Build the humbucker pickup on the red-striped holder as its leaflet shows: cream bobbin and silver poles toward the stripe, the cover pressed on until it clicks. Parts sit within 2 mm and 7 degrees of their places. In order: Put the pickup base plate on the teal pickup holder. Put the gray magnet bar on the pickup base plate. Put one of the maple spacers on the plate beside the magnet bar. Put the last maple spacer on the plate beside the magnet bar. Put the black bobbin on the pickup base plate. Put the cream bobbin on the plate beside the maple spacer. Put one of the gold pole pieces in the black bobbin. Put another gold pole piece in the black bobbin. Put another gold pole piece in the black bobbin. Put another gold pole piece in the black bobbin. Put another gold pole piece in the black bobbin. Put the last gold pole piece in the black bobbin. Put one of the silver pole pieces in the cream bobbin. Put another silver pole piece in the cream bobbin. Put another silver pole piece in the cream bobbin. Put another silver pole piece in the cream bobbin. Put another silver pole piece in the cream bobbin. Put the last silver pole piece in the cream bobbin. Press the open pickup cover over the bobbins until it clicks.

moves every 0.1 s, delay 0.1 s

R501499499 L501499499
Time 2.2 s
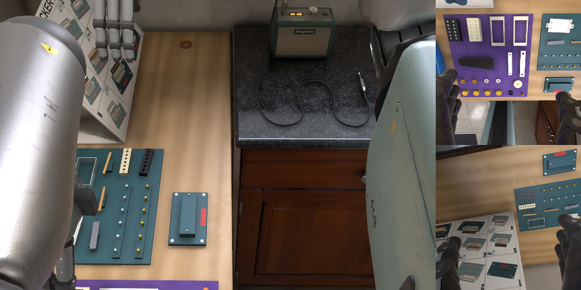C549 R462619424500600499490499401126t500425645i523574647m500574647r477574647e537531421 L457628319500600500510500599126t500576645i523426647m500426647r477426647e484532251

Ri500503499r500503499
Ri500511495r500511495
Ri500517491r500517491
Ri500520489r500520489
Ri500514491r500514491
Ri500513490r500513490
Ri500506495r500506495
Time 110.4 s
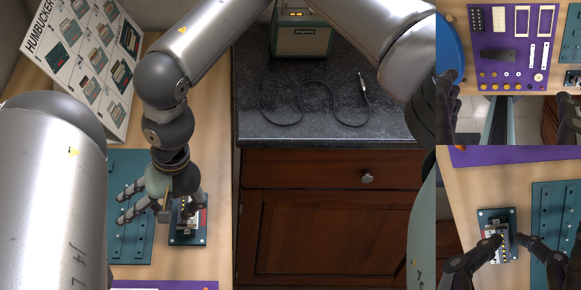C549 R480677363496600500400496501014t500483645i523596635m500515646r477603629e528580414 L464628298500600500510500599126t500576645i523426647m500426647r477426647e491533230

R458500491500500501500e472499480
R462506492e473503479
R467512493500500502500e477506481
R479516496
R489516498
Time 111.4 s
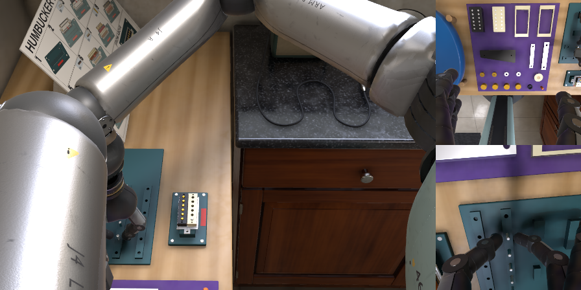C549 R455686358495600499400495502014t500483645i523596635m500515646r477603629e511584401 L464628298500600500510500599126t500576645i523426647m500426647r477426647e492533230

R501500499t500504499i500507494m500497500
R500501499t500506499m500495500
Rt500506500
Rt500505500i500503497m500495500
Rt500504500m500495500
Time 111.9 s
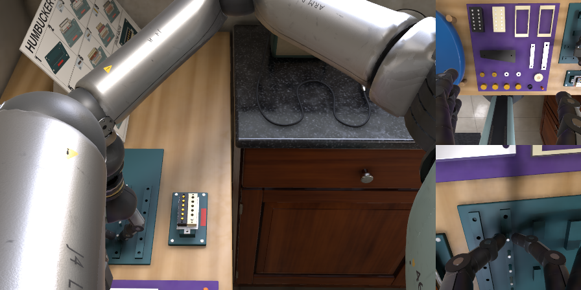C549 R455687358495600499400495502005t500488645i523602630m500511646r477603629e511584401 L464628298500600500510500599126t500576645i523426647m500426647r477426647e491533230

Rt500505500m500495500
Rt500502499m500498499
R501498499t500504498i500500499m500494497r500498502
R501494499i500498502m500493496r500495504
R502488500t500505498i500497503m500492497r500494505
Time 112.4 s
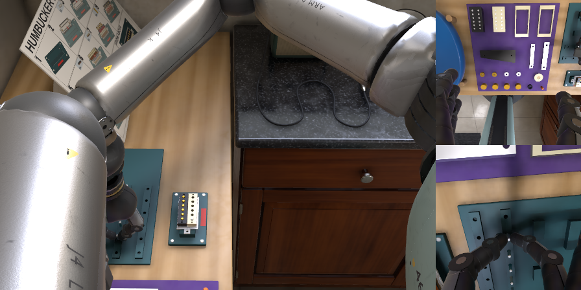C549 R455686358495600499400495502001t500490645i523598633m500509647r477602630e511584401 L464628298500600500510500599126t500576645i523426647m500426647r477426647e491533230

R508481501i500497502r500494505
R516476503r500494505
R529478506i500499501
R540484509r500498502e528492522
R543492511
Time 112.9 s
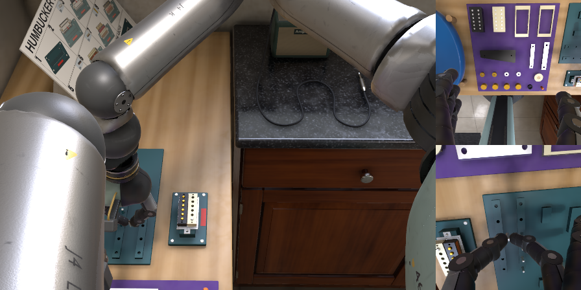C549 R464677361494600500400494502001t500490645i523591638m500509647r477593637e517580406 L464628298500600500510500599126t500576645i523426647m500426647r477426647e491533230

R539498509
R530502507
R520502505
R511501502
hold
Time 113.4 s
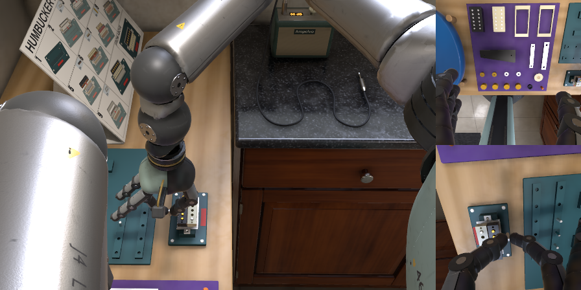C549 R480676365494600500400494502001t500490645i523594637m500509647r477592638e531580415 L464628298500600500510500599126t500576645i523426647m500426647r477426647e492533230

hold
hold
R510500499500499500500
R519500500
R522500500
R521500500
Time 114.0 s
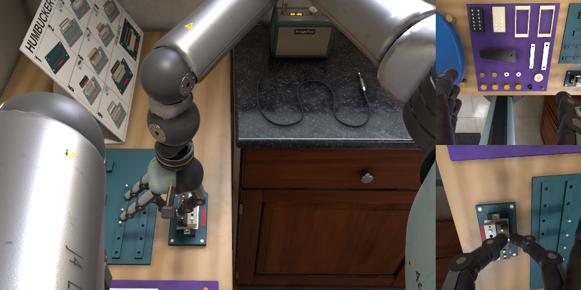C549 R484677366494600500400494501001t500490645i523594637m500509647r477592638e534581417 L464628298500600500510500599126t500576645i523426647m500426647r477426647e492533230

R513501501
R505502501
R501503501
R500502500
R500501500
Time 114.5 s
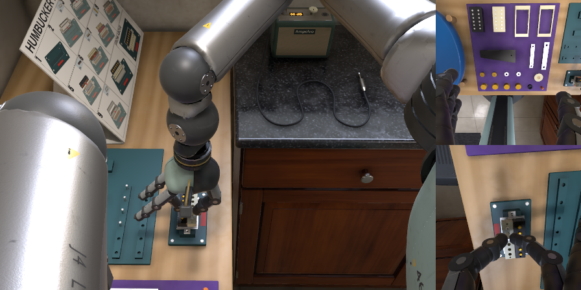C549 R489678366494600500400494501001t500490645i523594637m500509647r477592638e538582419 L464628298500600500510500599126t500576645i523426647m500426647r477426647e492533230

hold
R501500499
R501501499
hold
hold
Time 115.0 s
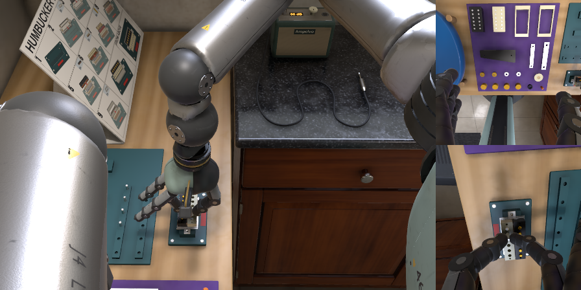C549 R489679367494600499400494501001t500490645i523594637m500509647r477592638e538583419 L464628298500600500510500599126t500576645i523426647m500426647r477426647e492533230

hold
Rt500502499m500496498r500501499
Rt500499500m500499500r500501500
Rm500501500
Rt500499500r500501499
Rt500499500m500501500
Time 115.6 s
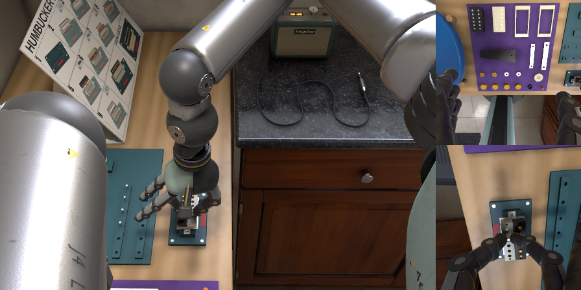C549 R489679367494600500400494501003t500489645i523594637m500510647r477591638e538583419 L464628298500600500510500599126t500576645i523426647m500426647r477426647e492533230

Rt500499500m500501500r500499501
Rt500495500m500505500r500499501
Ri500504496r500505496
Ri500505496r500507494
Ri500507494r500505496
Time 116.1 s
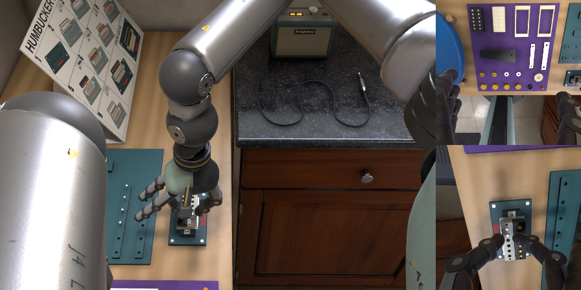C549 R489679367494600500400494501011t500485645i523594636m500514647r477593637e538583419 L464628298500600500510500599126t500576645i523426647m500426647r477426647e492533230

Ri500507494r500505496
Ri500504497
R501497499i500504496
R501494499i500504496r500504497
R495493498i500503497r500504497e495493498
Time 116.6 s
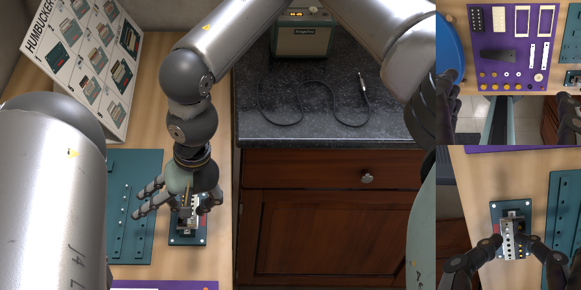C549 R489678367494600500400494501014t500484645i523600632m500515647r477596635e538583419 L464628298500600500510500599126t500576645i523426647m500426647r477426647e492533230

R484495498
R472497498r500504496
R463498498
R457498497r500504496
R456499497501501500500r500504496
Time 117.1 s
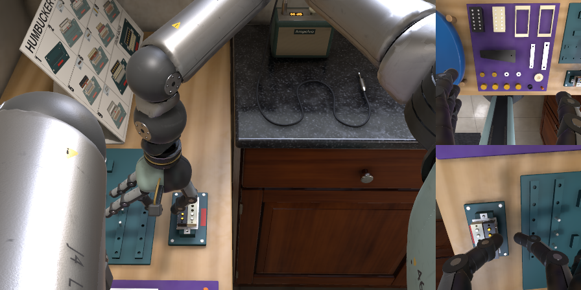C549 R475677366495600499400495501014t500484645i523602629m500515647r477598633e530580415 L464628298500600500510500599126t500576645i523426647m500426647r477426647e491533230

R460503498r500504496e471498480
R463509498e473501480
R472514498e479506484
R484516499e486508489
R493514500
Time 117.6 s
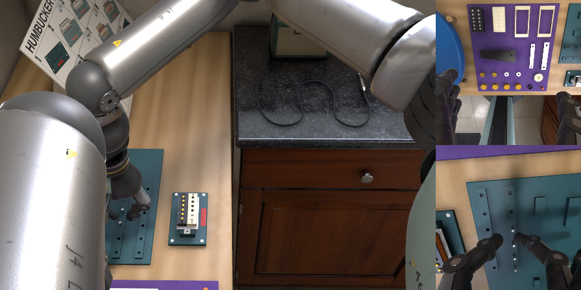C549 R456682365495600500400495502014t500484645i523602629m500515647r477597634e516581405 L464628298500600500510500599126t500576645i523426647m500426647r477426647e492533230

R498510499r500504496
R501506499
R501502499
hold
Rr500504497
hold
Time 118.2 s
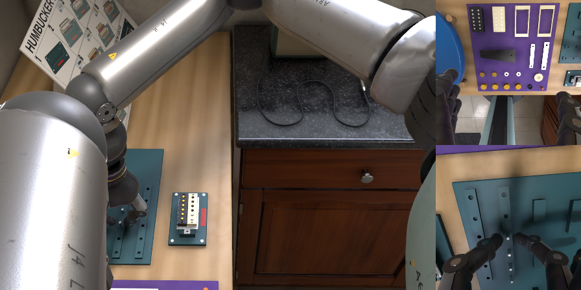C549 R455686366495600500400495502014t500484645i523602629m500515647r477597634e514583404 L464628298500600500510500599126t500576645i523426647m500426647r477426647e492533230

R501500499t500504500m500496500r500505495
Rt500505500m500494500
R501500499t500505500
R501500499t500506500m500494500
Rt500505500m500494500
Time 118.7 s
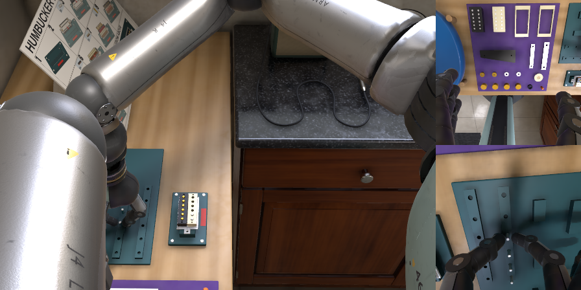C549 R455687366495600500400495502006t500487645i523602629m500511647r477598633e514584404 L464628298500600500510500599126t500576645i523426647m500426647r477426647e492533230

Rt500503500m500494500
Rt500503498i500499501m500494497r500504497
Rt500504497i500495504m500492495r500501499
R501496499t500506497i500494505m500490495r500498501
R501491499t500507498i500494505r500496503
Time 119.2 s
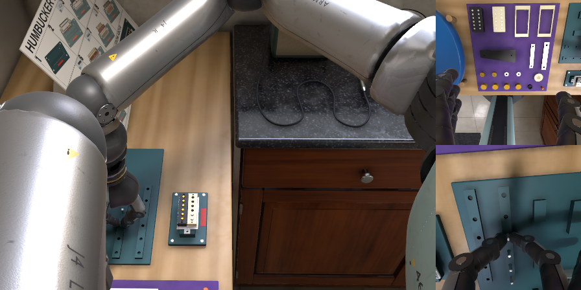C549 R455687366495600500400495502001t500489645i523601630m500508647r477600632e514584404 L464628298500600500510500599126t500576645i523426647m500426647r477426647e492533230

R505484499i500494505m500491497r500494505
R511478500i500494505r500493505
R522477501i500493505
R536481502i500496503m500490496r500498501
R542487503i500498501r500497501e528495520
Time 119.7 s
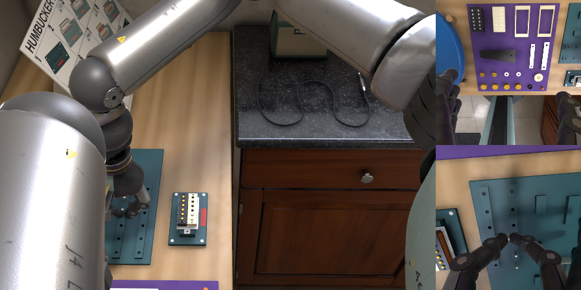C549 R460678366494600500400494502000t500491645i523592638m500509648r477591638e518580407 L464628298500600500510500599126t500576645i523426647m500426647r477426647e492533230

R541495503500499500500i500499501r500497502e526498517
R535500502e522501514
R525502501
R514502500i500502498r500498501
R506501499
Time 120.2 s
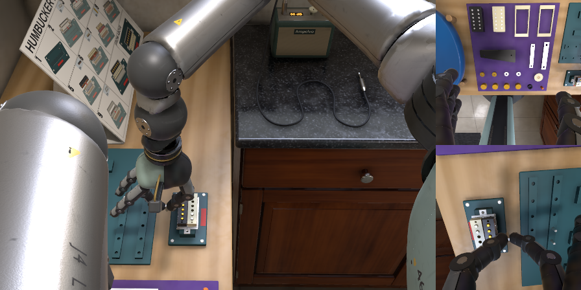C549 R479676368494600500400494501000t500491645i523590639m500509648r477588640e532580416 L464628298500600500510500599126t500576645i523426647m500426647r477426647e491533230

R502499499
Ri500498501
Ri500496503
R501499499
R502499499
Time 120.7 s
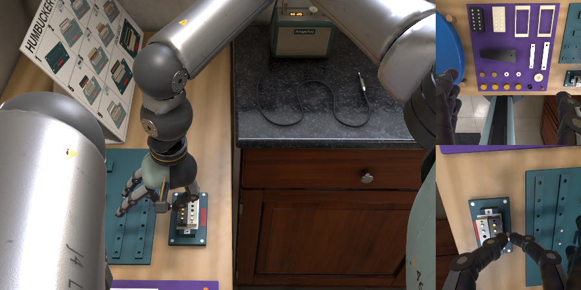C549 R480676368494600500400494501000t500491645i523590639m500509648r477586641e533580416 L464628298500600500510500599126t500576645i523426647m500426647r477426647e491533230

R510500499500500501500i500499500
R519500500500500502500i500501499
R523500501500500502500
R522500501500500502500i500499500
R514502501
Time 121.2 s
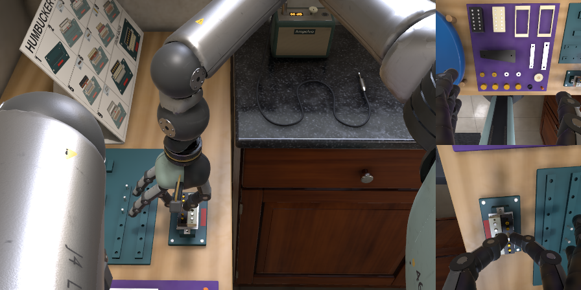C549 R486677368492600500400492501000t500491645i523588640m500509648r477586641e539581419 L464628298500600500510500599126t500576645i523426647m500426647r477426647e491533230

R505503501
R501502500
R500502500
R501501500
R501500500
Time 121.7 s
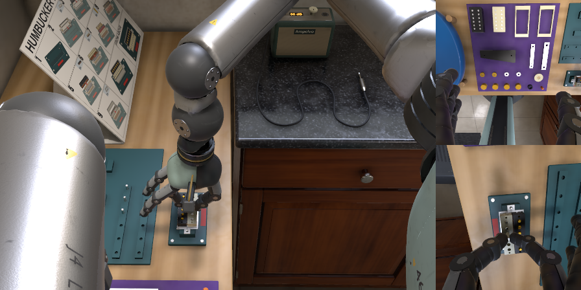C549 R490678369491600500400491501000t500491645i523586640m500509648r477586641e542583420 L464628298500600500510500599126t500576645i523426647m500426647r477426647e491533230

R501500499
R501501499
hold
hold
hold
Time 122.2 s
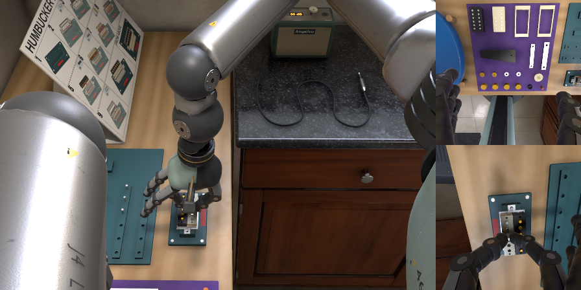C549 R490679369491600500400491501000t500491645i523586640m500509648r477586641e542583420 L464628298500600500510500599126t500576645i523426647m500426647r477426647e491533230

Rt500503499m500495498
Rt500501500m500499500
Rt500499500m500501500
hold
Rt500499500m500501500
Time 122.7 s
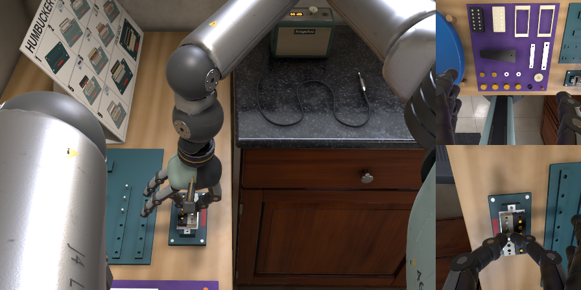C549 R490679369491600500400491501002t500490646i523586640m500510648r477586641e542583420 L464628298500600500510500599126t500576645i523426647m500426647r477426647e491533230

Rt500498500
Rt500494499i500501499m500505499r500501499
Rt500493499i500508495m500506499r500508495
Rt500495499i500512492m500504499r500511493
Ri500512492r500511493
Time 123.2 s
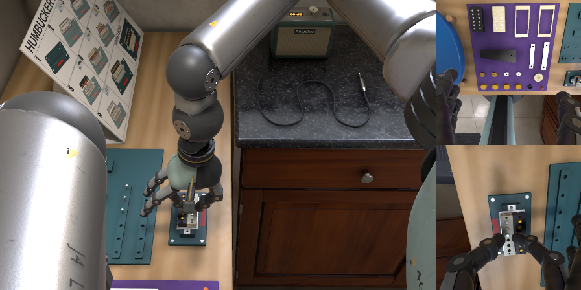C549 R490679369491600500400491501010t500486645i523588639m500513647r477588640e542583420 L464628298500600500510500599126t500576645i523426647m500426647r477426647e491533230

Ri500508494r500509493
Ri500506496r500506495
R501497499
R501495499r500504496
R495494499i500501499r500503497
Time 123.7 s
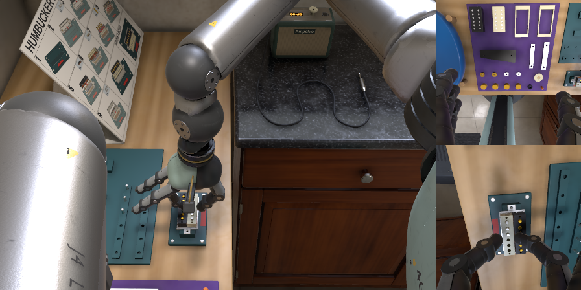C549 R490679369491600500400491501014t500483645i523601630m500515647r477600632e542583420 L464628298500600500510500599126t500576645i523426647m500426647r477426647e491533230

R484494500
R471496502r500504497e480493491
R462497503500501499500
R457497504r500503497
R456499503500500499500r500501499
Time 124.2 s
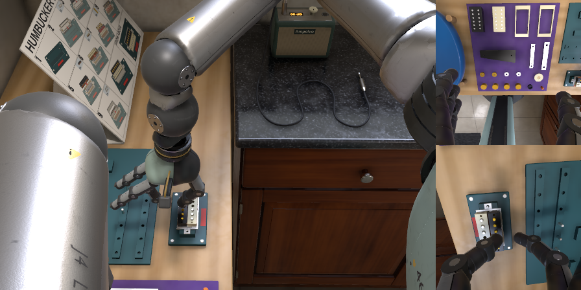C549 R478677371492600500400492501014t500483645i523602629m500515647r477602630e534580417 L464628298500600499510501599126t500576645i523426647m500426647r477426647e492533230

R459504503500500499500
R463510503e472501482
R472514502501501500500
R483515501
R494515500500500500500
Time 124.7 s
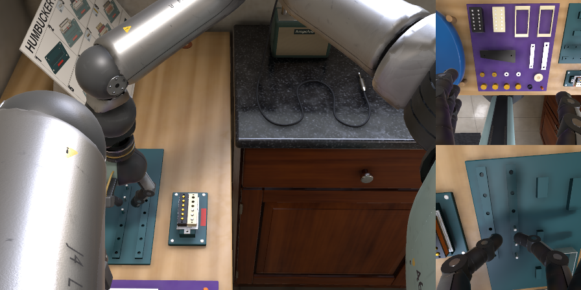C549 R457681372494600500400495502014t500483645i523602629m500515647r477603629e519581408 L464628298500600500510500599126t500576645i523426647m500426647r477426647e491533230

R498511500
R501507499
hold
hold
hold
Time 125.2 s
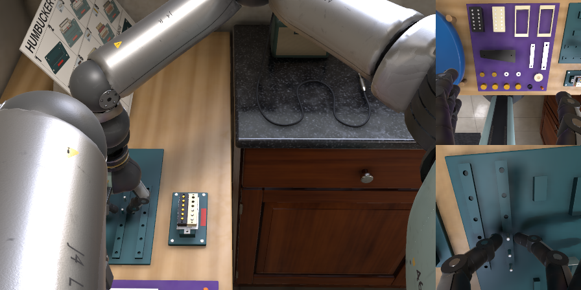C549 R455686373495600500400495502014t500483645i523602629m500515647r477603629e517584406 L464628298500600500510500599126t500576645i523426647m500426647r477426647e491533230

R501500500t500503500m500496499
Rt500504500m500494499
R501500499t500504500m500494500
Rt500504500m500495500
Rt500504500m500496500
